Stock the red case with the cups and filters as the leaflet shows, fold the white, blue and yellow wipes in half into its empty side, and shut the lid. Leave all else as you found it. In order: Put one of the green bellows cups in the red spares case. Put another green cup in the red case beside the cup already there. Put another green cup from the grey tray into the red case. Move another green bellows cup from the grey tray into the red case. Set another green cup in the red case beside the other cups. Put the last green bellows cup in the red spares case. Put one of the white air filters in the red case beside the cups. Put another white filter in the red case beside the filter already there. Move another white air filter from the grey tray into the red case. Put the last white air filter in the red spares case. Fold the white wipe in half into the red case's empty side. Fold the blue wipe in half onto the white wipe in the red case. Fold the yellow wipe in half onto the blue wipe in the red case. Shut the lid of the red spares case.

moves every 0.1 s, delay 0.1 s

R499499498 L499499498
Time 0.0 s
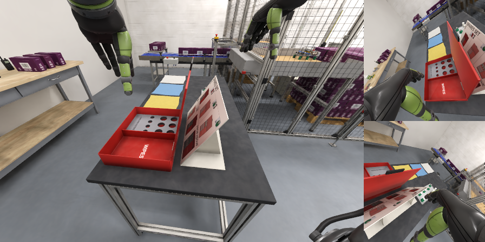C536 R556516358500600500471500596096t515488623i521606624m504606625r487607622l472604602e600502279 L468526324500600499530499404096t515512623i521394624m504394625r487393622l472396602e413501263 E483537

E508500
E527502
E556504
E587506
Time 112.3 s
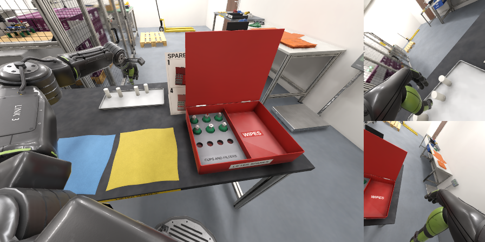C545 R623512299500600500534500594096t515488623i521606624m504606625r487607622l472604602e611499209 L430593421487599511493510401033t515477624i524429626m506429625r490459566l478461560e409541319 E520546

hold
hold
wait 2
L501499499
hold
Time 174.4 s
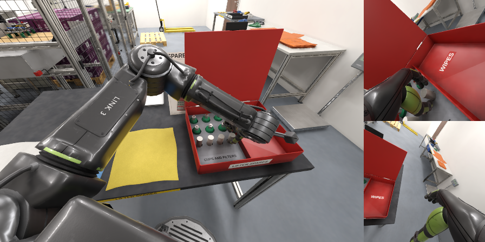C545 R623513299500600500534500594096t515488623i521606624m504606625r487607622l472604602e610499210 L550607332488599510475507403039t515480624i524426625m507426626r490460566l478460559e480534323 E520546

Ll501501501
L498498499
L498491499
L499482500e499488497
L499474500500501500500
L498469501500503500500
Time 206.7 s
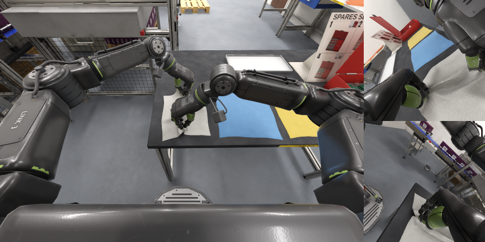C555 R500604316500600500400500499000t515539625i521552626m504550625r487551622l472553609e597562301 L502604360500600500400500499000t517455621i518444627m503457623r488453622l472451609e423554311 E500555

Rt502515494i499490496m501496498
Rt502518492i499489495m501495498
Rt501508498i500494498m500498500
Rt501501499i500498499m500500501
Ri500498499
hold
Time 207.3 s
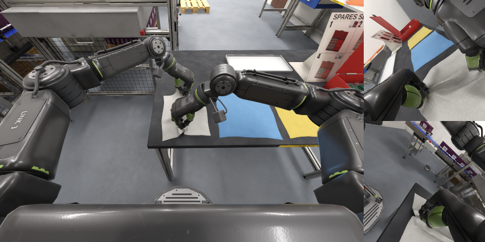C555 R500604316500600500400500499000t515542624i521551626m504549625r487551622l472553609e597562301 L502604360500600500400500499000t517455621i518444627m503457623r488453622l472451609e423554311 E500555

Rm500500499
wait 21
Ri500497499
hold
Rt501504500
hold
hold
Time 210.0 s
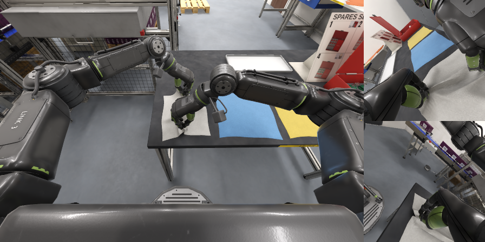C555 R500604316500600500400500499000t515541624i522551625m504550624r487551622l472553609e597562301 L502604360500600500400500499000t517455621i518444627m503457623r488453622l472451609e423554311 E500555

hold
Rt500502499
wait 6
R500495499t501503499 L500495499
R500491499 L500491499
R500490499 L500489499
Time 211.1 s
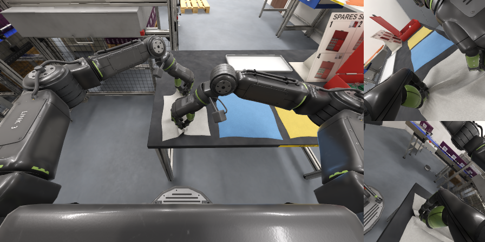C555 R500603316500600500400500499000t515542624i522551626m504550625r487551622l472553609e597562301 L502603360500600500400500499000t517455621i518444627m503457623r488453622l472451609e423554311 E500555

R500490499 L499490499
R499489499 L499490499
R499489499 L500490499
R500490499 L500490499
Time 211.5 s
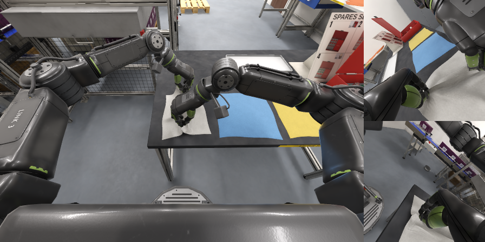C555 R500599316500600500400500499000t515542624i522551626m504550625r487551622l472553609e597560302 L501599360500600500400500499000t517455621i518444627m503457623r488453622l472451609e423552312 E500555

R500490499 L500490499
R500490499 L500490499
R499491499 L500490498e501493501
R499494499
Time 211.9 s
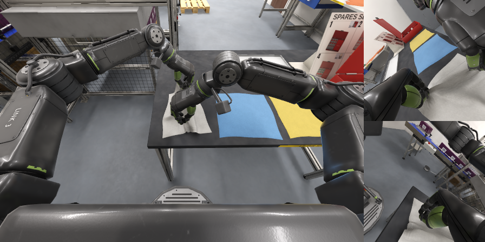C555 R500595316500600500400500499000t515542624i522551626m504550625r487551622l472553609e596558302 L502595360500600500400500499000t517455621i518444627m503457623r488453622l472451609e423550312 E500555

L499497499
hold
hold
R500499499
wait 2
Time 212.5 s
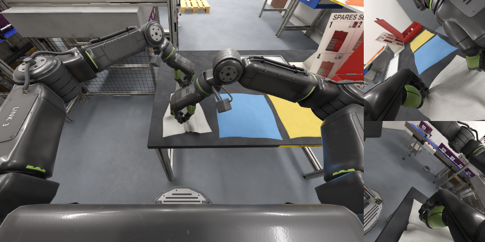C555 R500594316500600500400500499000t515542624i522551626m504550625r487551622l472553609e596558302 L502594360500600500400500499000t517455621i518444627m503457623r488453622l472451609e423549312 E500555

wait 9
Rt500502499
hold
hold
hold
hold
hold
hold
hold
Rt501503499i499497499
hold
hold
Rt501503500
hold
Rt501503499i500497499
hold
hold
hold
hold
hold
hold
hold
R500499500
R503501503500502500500t501500500i500500499m500502501r500502500l500502500
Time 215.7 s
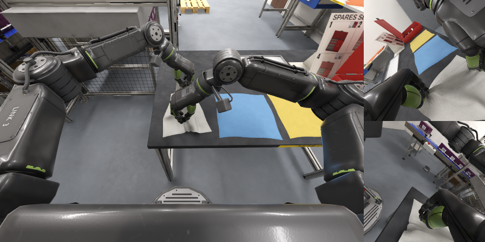C555 R500594316500600500400500499000t515541624i521551626m504550625r487551622l472553609e596558302 L502594360500600500400500499000t517455621i518444627m503457623r488453622l472451609e423549312 E500555

R506504506500504500500t500492501i500511502m500510502r500510500l500507500
R507506508500504500500t500484501i500515501m500516502r500515500l499516500
R507507508500503500500t500483501i500516500m500518501r500517500l500513500
R507508507500503500500t500489500i500510499m500511499
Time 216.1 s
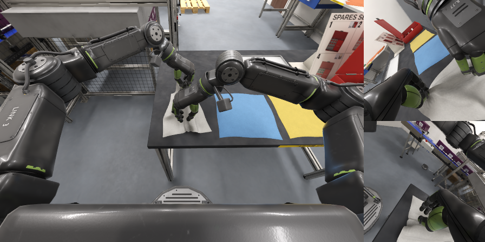C555 R502596319500600500400500504016t515531625i521563627m504562626r487562622l472564609e598559301 L502594360500600500400500499000t517455621i518444627m503457623r488453622l472451609e423549312 E500555

R506508506501503500500m500506499l501506500
R505509505501502500500l500505500
R504511504500502500500
R503512503e502503498
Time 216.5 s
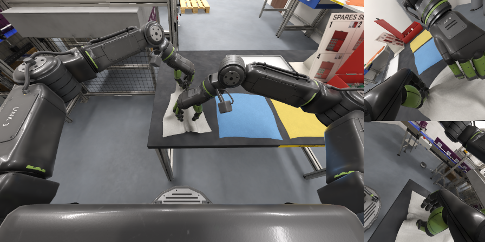C555 R505600322500600500400500508032t515524624i521570626m504571626r487571622l472572609e600561299 L502594360500600500400500499000t517455621i518444627m503457623r488453622l472451609e423549312 E500555

R502512502
R501512501
R500513500
R499513499
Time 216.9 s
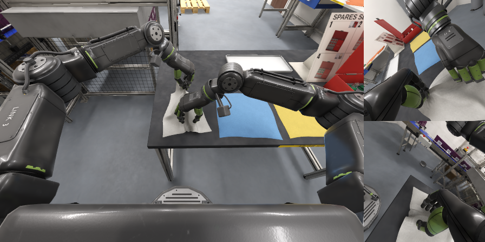C555 R506606324500600500400500508032t515524624i521570626m504571626r487571622l472573609e601562298 L502594360500600500400500499000t517455621i518444627m503457623r488453622l472451609e423549312 E500555

R499513499
R499512499
R500510499
R500506499
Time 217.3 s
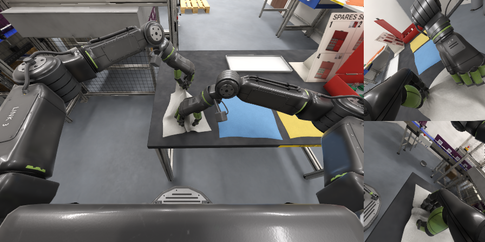C555 R505611324500600500400500508031t516525624i521570626m504571626r487571622l472573609e600566298 L502594360500600500400500499000t517455621i518444627m503457623r488453622l472451609e423549312 E500555

hold
R500500499t500499500
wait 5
Rt500504501i500493500m500494500r500494500l500495500
Rt500504500
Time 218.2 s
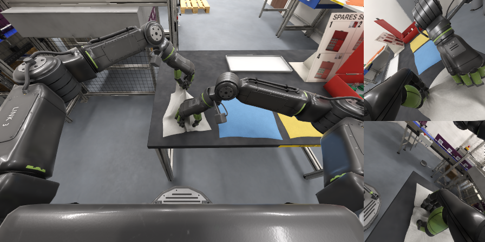C555 R505613324500600500400500508032t515524624i521570626m504571626r487571622l472573609e601566298 L502594360500600500400500499000t517455621i518444627m503457623r488453622l472451609e423549312 E500555

Rt500505500i500493500m500494500r500494500l500495500
Rt500506500i500493500m500494500r500494500l500494500
Ri500493500m500494500r500494500l500494500
Rt500505500i500493500m500494500r500494500l501494500
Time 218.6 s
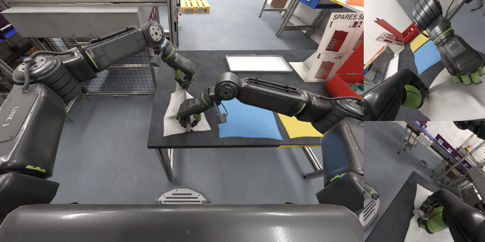C555 R505613324500600500400500508017t515530625i521560626m504562626r487562622l472565609e601566298 L502594360500600500400500499000t517455621i518444627m503457623r488453622l472451609e423549312 E500555

Rt500506499i500492499m500494499r500494499l501494500
Rt500506500i500492499m500494500r500494499l500494500
Rt500505500i500493499m500494500r500494500l500494500
Rt500505500i499494499m500495500r500495500l500494500
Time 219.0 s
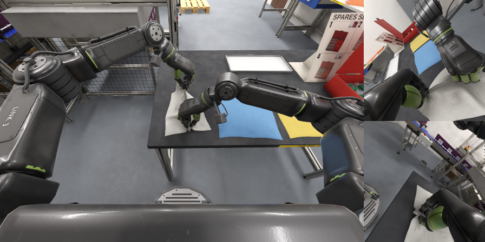C555 R505613324500600500400500508005t515535625i522553626m504556626r487555621l472557609e601566298 L502594360500600500400500499000t517455621i518444627m503457623r488453622l472451609e423549312 E500555

Rt500507499i499494498m500493499r500495500l500494500
Rt500509499m500493499r501494500l500494500
Rt501508498m500498499
Rt503520493i499488495m501496497
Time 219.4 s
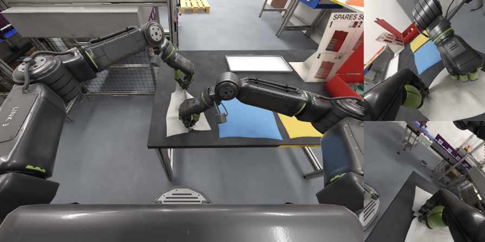C555 R505613324500600500400500508000t514536626i521552626m504550626r487549622l472550610e601566298 L502594360500600500400500499000t517455621i518444627m503457623r488453622l472451609e423549312 E500555

Rt504531486i498482492m501492495
Rt505534484i497480491m501491495
hold
hold
